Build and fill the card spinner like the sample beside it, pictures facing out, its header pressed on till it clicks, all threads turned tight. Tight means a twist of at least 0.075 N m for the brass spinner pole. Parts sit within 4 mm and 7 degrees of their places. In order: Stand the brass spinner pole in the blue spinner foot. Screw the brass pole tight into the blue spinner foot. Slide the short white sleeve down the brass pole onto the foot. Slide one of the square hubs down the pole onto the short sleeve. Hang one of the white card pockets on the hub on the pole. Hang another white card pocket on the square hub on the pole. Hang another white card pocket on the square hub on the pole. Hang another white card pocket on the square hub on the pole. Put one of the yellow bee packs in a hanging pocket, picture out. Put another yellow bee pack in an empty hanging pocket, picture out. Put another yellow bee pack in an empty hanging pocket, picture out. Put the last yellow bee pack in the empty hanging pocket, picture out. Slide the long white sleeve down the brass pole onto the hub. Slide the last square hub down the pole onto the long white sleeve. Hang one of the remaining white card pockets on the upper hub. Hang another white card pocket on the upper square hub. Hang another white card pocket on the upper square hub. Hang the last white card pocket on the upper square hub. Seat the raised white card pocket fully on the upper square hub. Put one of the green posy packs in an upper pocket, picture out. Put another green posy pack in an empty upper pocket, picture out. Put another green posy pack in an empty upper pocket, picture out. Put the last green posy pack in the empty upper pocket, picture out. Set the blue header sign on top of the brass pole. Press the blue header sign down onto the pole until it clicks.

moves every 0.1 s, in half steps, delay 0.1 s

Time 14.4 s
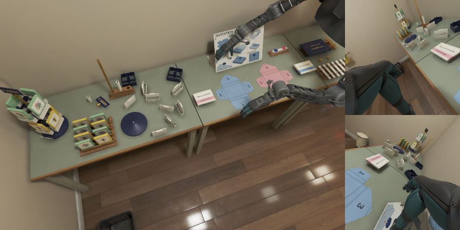C562 R597786532499600500405500467096t515488623i521606624m504606625r487607622e690741599 L619772407500600500594500533096t515512623i521394624m504394625r487393622e732740411

hold
R492498488
R483496469
R471494439
R464492412
R470486388
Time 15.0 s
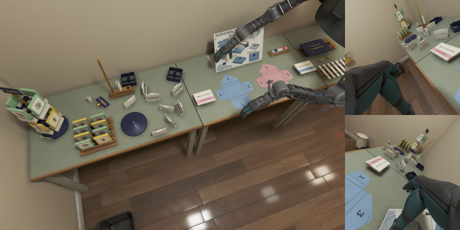C562 R593785524500600500405500467096t515488623i521606624m504606625r487607622e686742593 L619772407500600500594500533096t515512623i521394624m504394625r487393622e732740411

R485480378
R523478386
R561478405
R594480433
R609484460
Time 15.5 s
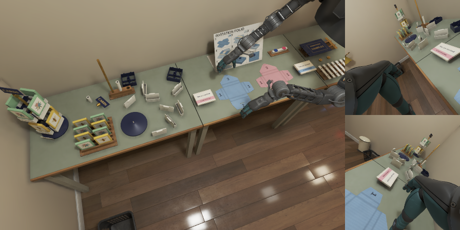C562 R598780496499600501406500467096t515488623i521606624m504606625r487607622e680744573 L619772407500600500594500533096t515512623i521394624m504394625r487393622e732740411

R607488483
R592490496
R565492503
R542496503e519504518
R523498502
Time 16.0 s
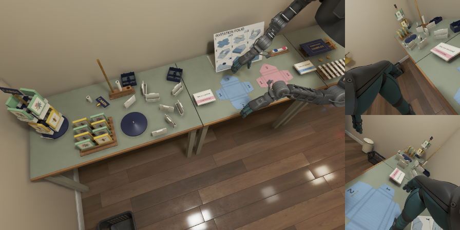C562 R620777493499600500406499467096t515488623i521606624m504606625r487607622e693749576 L619772407500600500594500533096t515512623i521394624m504394625r487393622e732740411

hold
hold
hold
L500498500
R500490500e500490500 L500490500e500490500
R500474500e500474500 L500474500e500474500
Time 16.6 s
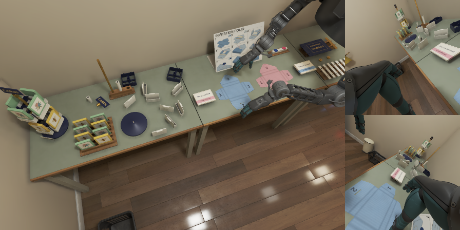C562 R622777493499600501406500467096t515488623i521606624m504606625r487607622e694749577 L619772407500600500594500533096t515512623i521394624m504394625r487393622e732740411

R498456501e500460500 L500456500e500460500
R498446501e498454499 L500446500e498454499
R500446500e498454499 L500446500e498454499
R500452500e498456501 L500452500e498454499
R500458500e500456500 L500458500e500456500
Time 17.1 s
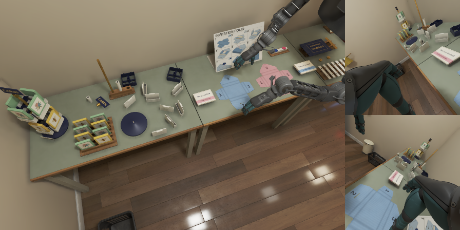C562 R622766494499600501406499467096t515488623i521606624m504606625r487607622e693740577 L619761407500600500594500533096t515512623i521394624m504394625r487393622e731730411

R500460500e500456500 L500460500e500456500
R500468500e502456501 L500466500e501458502
R500482500e504470501 L500482500e502470501
Re502488501 Le501488502
R502500499
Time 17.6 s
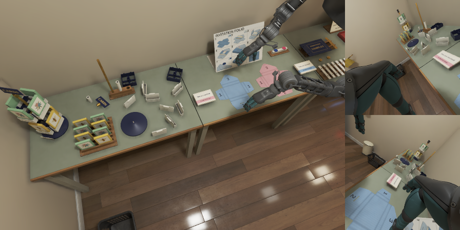C562 R622758494499600501406500467096t515488623i521606624m504606625r487607622e693729577 L619752407500600500594500533096t515512623i521394624m504394625r487393622e732720411

L500498500
hold
hold
B502500500
B507500500
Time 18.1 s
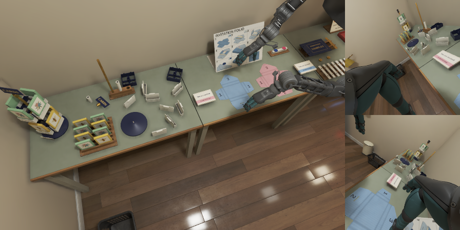C562 R622758493499600501406500467096t515488623i521606624m504606625r487607622e694729577 L619752407500600500594500533096t515512623i521394624m504394625r487393622e732720411

B514500500
B521500500
B528500500
B534500500
B540500500
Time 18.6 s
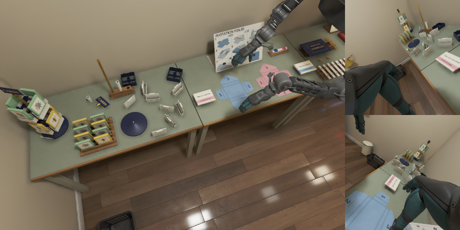C562 R613758490499600501406500467096t515488623i521606624m504606625r487607622e686729575 L610752404500600500594500533096t515512623i521394624m504394625r487393622e724720409

B545499500
B550499500
B555500499
B560500499
B564500500
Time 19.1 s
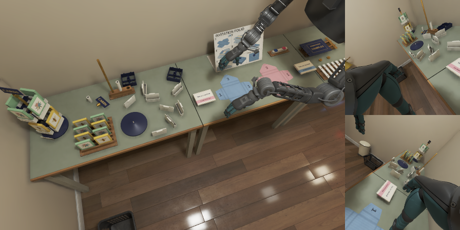C562 R590758482499600501406500467096t515488623i521606624m504606625r487607622e664729567 L586752396500600500594500533096t515512623i521394624m504394625r487393622e702720401

B568500500
B571499500
B574499500
B576500500
B577500499
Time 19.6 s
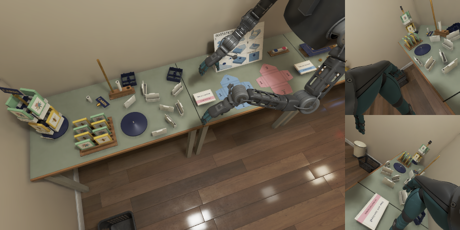C562 R556758471499600501406500467096t515488623i521606624m504606625r487607622e631729556 L552752385500600500594500533096t515512623i521394624m504394625r487393622e669720390

B578500499
B578500500
B578500500
B578499500
B577499499
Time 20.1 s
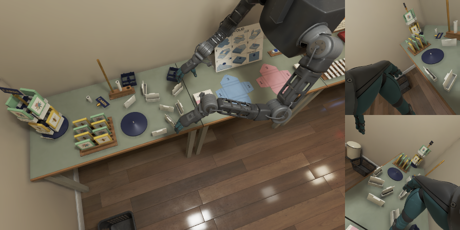C562 R518758458499600501405500467096t515488623i521606624m504606625r487607622e593729543 L514752372500600500594500533096t515512623i521394624m504394625r487393622e631720377

B575500500
B572500500
B569500500
B565500499
B562500500
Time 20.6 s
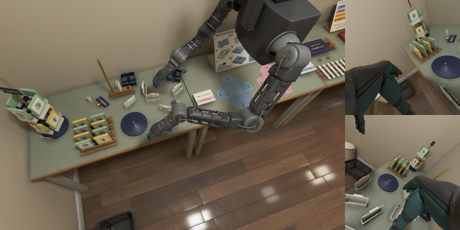C562 R483758447499600501405500467096t515488623i521606624m504606625r487607622e558729531 L479752360500600500594500533096t515512623i521394624m504394625r487393622e595720365

B557500500
B553500500
B547500499
B542500500
B536500500
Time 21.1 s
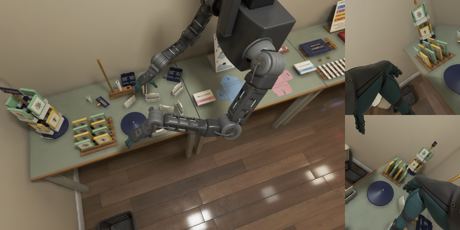C562 R457757438499600501405500468096t515488623i521606624m504606625r487607622e531729522 L453752351500600500595500533096t515512623i521394624m504394625r487393622e568720356

B530500500
B524500500
B517500500
B510500500
hold
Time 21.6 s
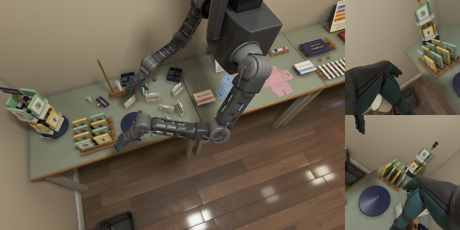C562 R444757434499600501405500468096t515488623i521606624m504606625r487607622e517729517 L441752347500600500594500533096t515512623i521394624m504394625r487393622e554720351

hold
hold
hold
Ri501500500r500489501
Ri502500500m501500500r500458494
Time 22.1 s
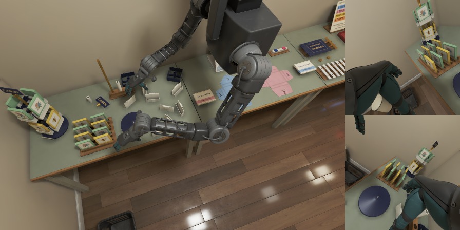C562 R444758434499600501405500468096t515488623i521606624m504606625r487606622e516729517 L441752347500600500595500533096t515512623i521394624m504394625r487393622e553720351

Ri502500500m502500500r502437467
Rm502500500r503451448
Rr502479458
Rr501497480
Rr500499493
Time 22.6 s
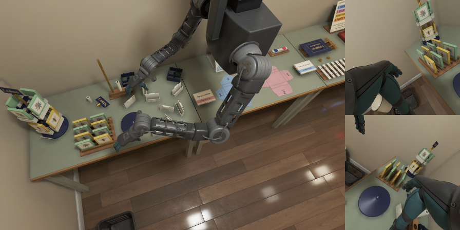C562 R444758434499600501405500468096t515488623i523606624m506606625r490540572e516729517 L441752347500600500595500533096t515512623i521394624m504394625r487393622e553720351

Rt500501500i500499500m500499500r500500495
R493494506494502500500t500512501i500485501m500488500
R481488515485508498500
R469482529472516495500t500514501i501487500m500488500
R459480540459524493500t500511500i501489500m500488500
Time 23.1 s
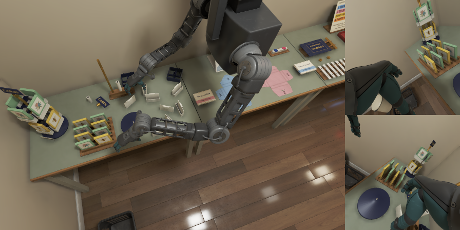C562 R442756435500600494404498471079t515499624i523591625m506595625r490540566e516729518 L441752347500600500595500533096t515512623i521394624m504394625r487393622e553720351

R454482552448530493500t500512500i500488500m500488500
R448486562443534497500t500513500i500488500m500488500
R442496570442534499500t500511500i500495500m500489500
R437504575443534503500t500503500i500496500m500495500
R434514578443536505500t500502500m500496500
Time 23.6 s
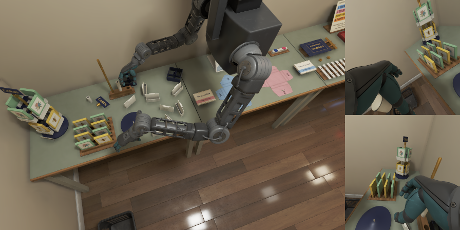C562 R429752448497586449400496499045t515517624i524577625m506577625r490540566e526730526 L441752347500600500595500533096t515512623i521394624m504394625r487393622e553720351

R433526580444538509500t500504499i500497499m500497499
R433540580443538511500t502523495i499489498m500488497r500501498
R434550578444538515500t501510499i499495500m500495499r500500499
R436560571446538517500t499495501i500503501m500503501r500500501
R438568562449540520500r500500501
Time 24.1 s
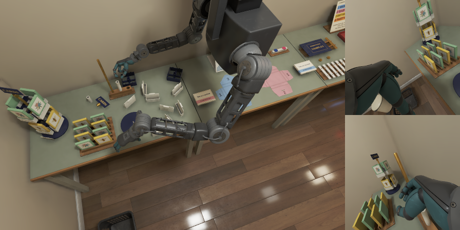C562 R410760467469551419406496533023t516530622i523568625m506569624r490540565e534731529 L441752347500600500595500533096t515512623i521394624m504394625r487393622e553720351

R442570553452540521500
R450570545454540523500e427486497
R458562534461536523500e429494461
R467556517468530521500e432500433
R474540505479522516500
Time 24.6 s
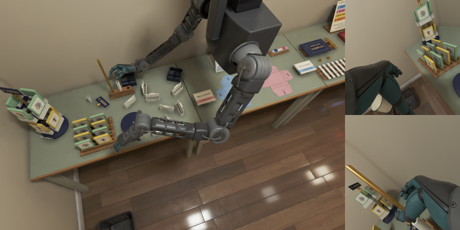C562 R396775479438509422422499563040t514519624i523574625m506574625r490540566e519728529 L441752347500600500594500533096t515512623i521394624m504394625r487393622e553720351

R479524498490512509500
R486512495497506503500
R493506498
hold
R500502500
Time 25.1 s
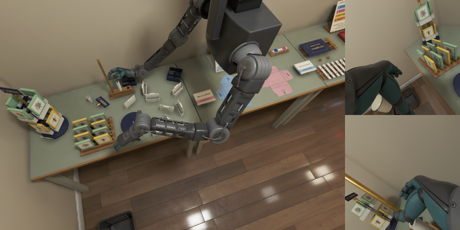C562 R392779479431500427427499569040t514519624i523574625m506574625r490540566e510727518 L441752347500600500595500533096t515512623i521394624m504394625r487393622e553720351

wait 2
R497500497t501502500i500499500m500499500
R483500484t501505500i500495500m500495500
R469500469
R463498462t500504500i500495500m500495500
R469500469t500504500i500495500m500495500
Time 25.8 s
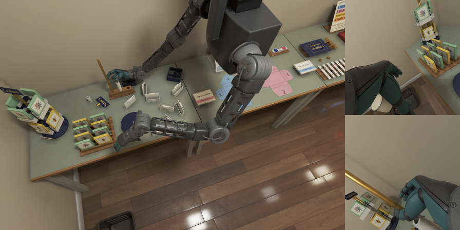C562 R388779475431500427427499569031t515524624i523570625m506570625r490540566e506726514 L441752347500600500594500533096t515512623i521394624m504394625r487393622e553720351

R483502482i500495500m500495500
Rt500504500i500495500m500495500
Rt500504500i500495500m500495500
Rt500504500i500495500m500495500
Rt500504500i500495500m500495500
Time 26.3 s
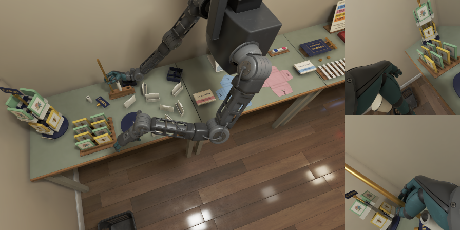C562 R385779471431500427427499569018t515529624i524562626m506562625r490540566e500723507 L441752347500600500595500533096t515512623i521394624m504394625r487393622e553720351

Rt499504500i500494500m500495500
Rt499504500i500494500m500495500
Rt500504500i500494500m500495500
Rt500505500i500494500m500495500
Rt500502499i500498499m500499499
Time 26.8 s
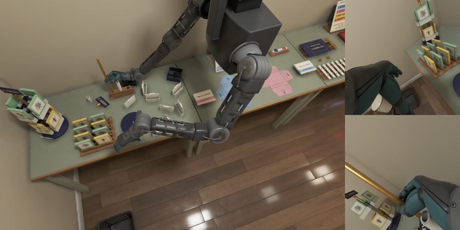C562 R385779471431500427427499569006t515534625i524555626m506555626r490540566e500723507 L441752347500600500595500533096t515512623i521394624m504394625r487393622e553720351

Rt501510497i499495497m500497498r500500499
Rt502517493i497491495m500495496r500500497
Rt502516495i498493497r500500498
Rt500503500i500498501m500499500r500500501
Rt499493502i501502502m500503502
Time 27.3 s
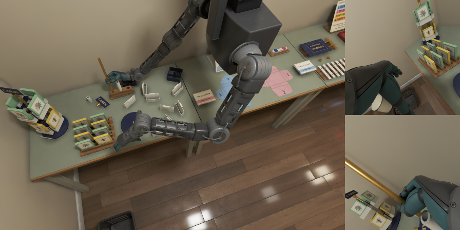C562 R385779471431500427427499569000t515538623i524553626m506552623r490541564e500723507 L441752347500600500594500533096t515512623i521394624m504394625r487393622e553720351

Rt499491501i500504501m500505501
Rt500491500i500505500m500507500
Rt500492500i499514499m500511500
Rt500497500i499511499
Ri500507499
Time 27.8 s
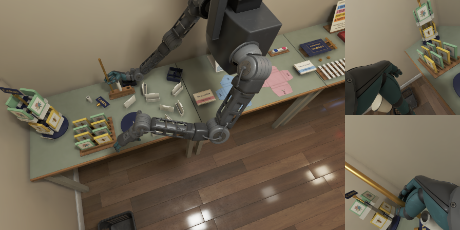C562 R385779471431500427427499569021t515526624i524563626m506562625r490541566e500723508 L441752347500600500595500533096t515512623i521394624m504394625r487393622e553720351

Rt500501500
Rt500501500i500499500
Ri500499500
R504500505
R508498508
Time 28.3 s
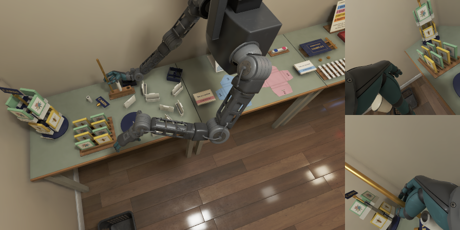C562 R385779471431500427427499569024t515527624i524566626m506566625r490541566e500723508 L441752347500600500595500533096t515512623i521394624m504394625r487393622e553720351

R508500508
hold
hold
hold
Rt500506500i500494500m500496500
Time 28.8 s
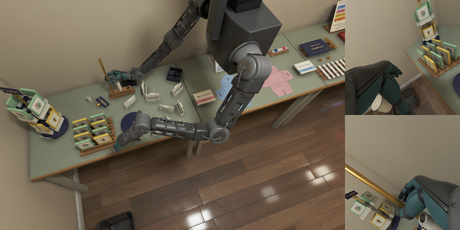C562 R386779473431500427427499569023t515527624i524566626m506566625r490541566e502724510 L440752347500600500595500533096t515512623i521394624m504394625r487393622e553720351

hold
Rt500505500i500494500m500496500
Rt500505500i500494500m500496500
Rt500505500i500494500m500496501
Rt500500499i500497499m500496500
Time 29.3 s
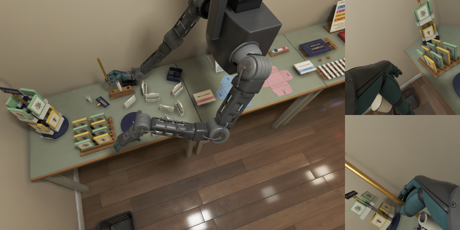C562 R386779472431500427427499569010t515534625i524558626m506560625r490541566e502724510 L441752347500600500595500533096t515512623i521394624m504394625r487393622e553720351

Rt500500499i500499499m500495500
Rm500494499
Ri499499500m500499500
Rt501510498i499495499m500497498r500500499
Rt502518494i498492497m499494496r500500497
Rt502521493i498490496m499491495
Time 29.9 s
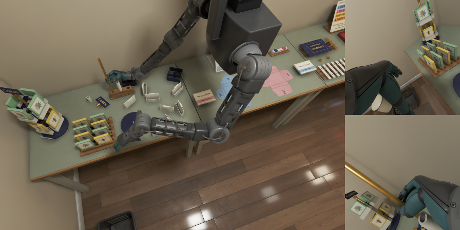C562 R386779472431500427427499569008t515533624i524556626m507556626r490541565e502724510 L441752347500600500595500533096t515512623i521394624m504394625r487393622e553720351

Rt502519493r500500497
Rr500500497
hold
Rr500501497
hold
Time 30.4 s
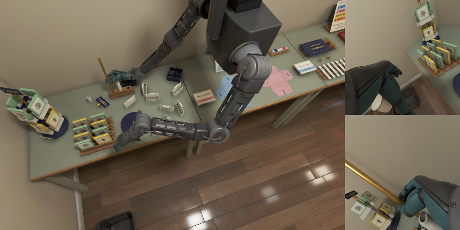C562 R386779472431500427427499569005t515536624i523555625m506556625r490541560e502724510 L441752347500600500595500533096t515512623i521394624m504394625r487393622e553720351

hold
Rr500501497
hold
R499500502
hold
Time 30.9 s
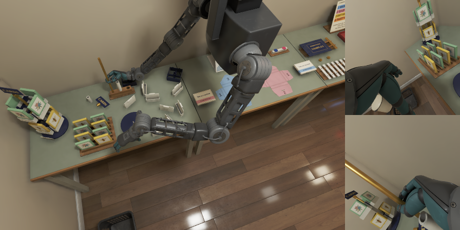C562 R386779472431500427427499569005t515535624i523555625m506556625r490542556e502724510 L441752347500600500595500533096t515512623i521394624m504394625r487393622e553720351

hold
hold
Rt501509497i499495498m500496498
Rt500501500i500499500m500499500
Rt500498500i500502500m500502500
Rt500497500i500504500m500504500
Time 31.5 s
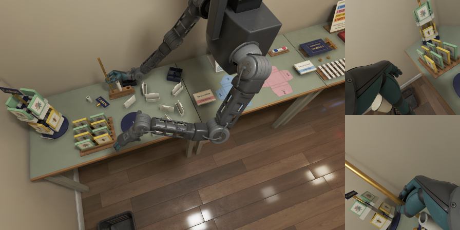C562 R386779472431500427427499569006t515534624i524555625m506556625r490542556e501724509 L441752347500600500595500533096t515512623i521394624m504394625r487393622e553720351

Rt500494500i500510500m500510500r500499502
Rt500493500r500499505
Rt500497500m500505500r500498507
hold
R502500501r500499505
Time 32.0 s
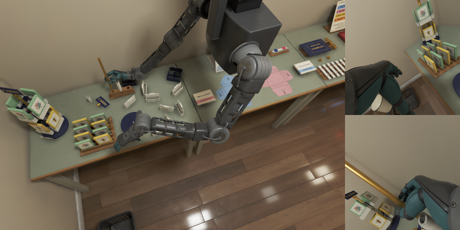C562 R386779473431500427427499569024t515527624i524565625m506566625r490541561e501724510 L441752347500600500595500533096t515512623i521394624m504394625r487393622e553720351

R505500505r500500503
hold
R503502503r500500501
R500500500
hold
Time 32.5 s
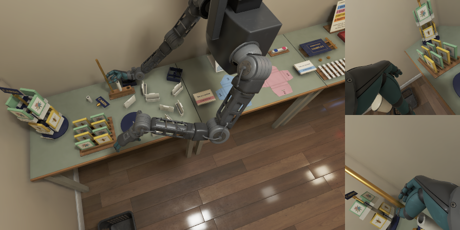C562 R387779473431500427427499569023t515527624i524566625m506566625r490540566e502724511 L441752347500600500595500533096t515512623i521394624m504394625r487393622e553720351

hold
hold
Rt500505500i500495500m500496500
hold
Ri500495500m500495500
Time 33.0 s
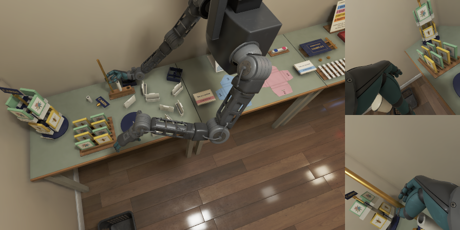C562 R387779473431500427427499569021t515528624i524565625m506565625r490540566e502724511 L441752347500600500595500533096t515512623i521394624m504394625r487393622e553720351

Rt500504500i500495500m500495500
Rt500504500i500495500m500495500
Rt500502500i500494500m500495500
Rt500503499i500498499m500499499
Rt501511497i499496498m500497498r500500498
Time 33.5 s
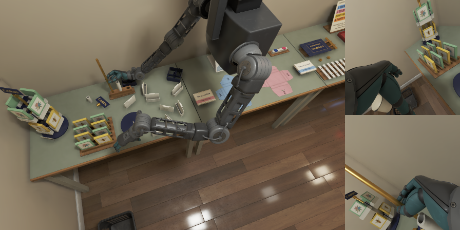C562 R387779473431500427427499569010t515532625i524558626m506558626r490540566e502724511 L441752347500600500595500533096t515512623i521394624m504394625r487393622e553720351

Rt502519493i498493496m499494496r500500497
Rt502521492i498491496m499492496r500500497
Ri498490496m499491496r500500497
Rt502518493r500500497
Ri498489496r500500497
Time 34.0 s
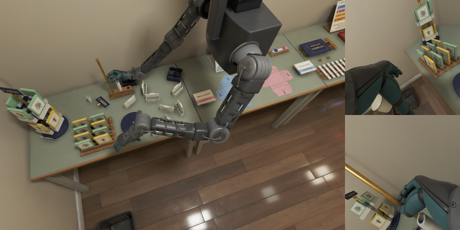C562 R387779473431500427427499569008t515535624i524558625m506558625r490540562e502724511 L441752347500600500595500533096t515512623i521394624m504394625r487393622e553720351

Rr500501497
hold
Rr500501498
hold
R500498500r500501498
R500482500
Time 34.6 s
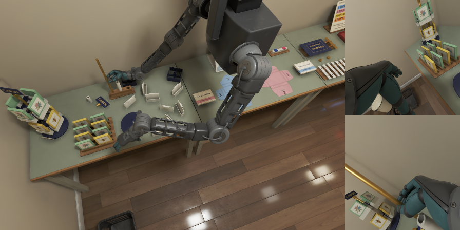C562 R387779473431500427427499569008t515535624i524558625m506557625r490541558e502724511 L441752347500600500595500533096t515512623i521394624m504394625r487393622e553720351

R500462500
R500438500
R501426498
R505436482499496502500
R510458460499490504500
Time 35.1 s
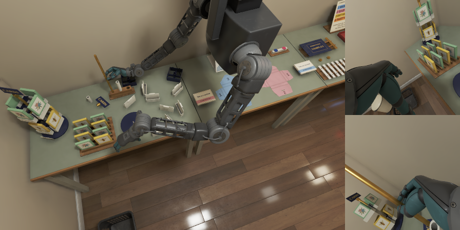C562 R387769473431501428428500569008t514535624i524557625m506557625r490542556e511728517 L441752347500600500595500533096t515512623i521394624m504394625r487393622e553720351

R522484428499482504500
R532504402499476502500
R543514391497474503500
R549516389497474503500
R558514393498474501500
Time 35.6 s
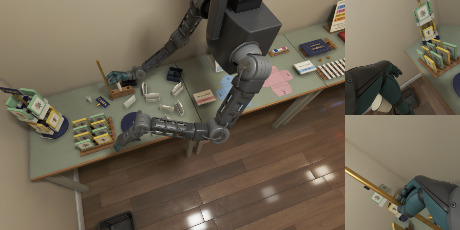C562 R394765454443498418418498557008t514535624i524557625m506557625r490542556e512728516 L441752347500600500594500533096t515512623i521394624m504394625r487393622e553720351

R563510396500476500500
R568504399502476499500
R571500402501474498500
R572496408501472498500
R571494419501472498500
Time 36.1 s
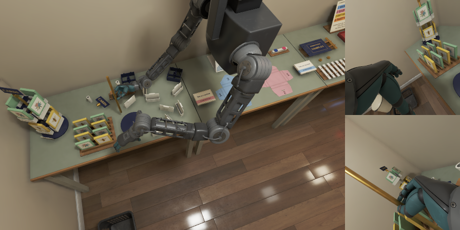C562 R411767427462498407407498538008t514535624i524557625m506557625r490542556e514729512 L441752347500600500595500533096t515512623i521394624m504394625r487393622e553720351

R562494431502476499500
R552498447502482499500
R534504466502488499500
R522508482
R509508494
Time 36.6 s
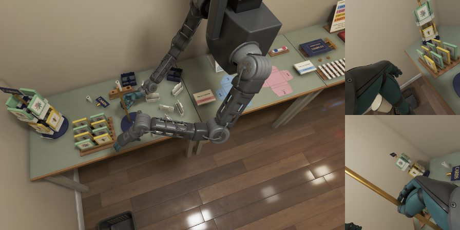C562 R427767411480500402402499520008t514535624i524557625m506557625r490542556e515730512 L441752347500600500595500533096t515512623i521394624m504394625r487393622e553720351

hold
hold
hold
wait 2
Li501500500r500507501
Li502500500m501500500r500533498
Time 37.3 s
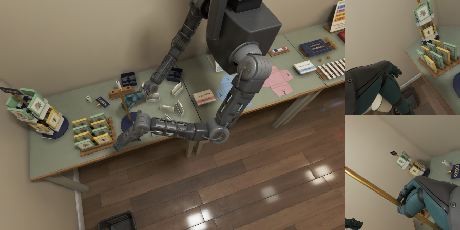C562 R428768410480500402402499520008t514535624i524557625m506557625r490542556e515730511 L441752347500600500595500533096t515512623i521394624m504394625r487393622e553720351

Rt504519493i498491497r500501499 Lm502500500r502561474
Li502500500r502554453
Lr504528451
Lr501506474
Lr500501492
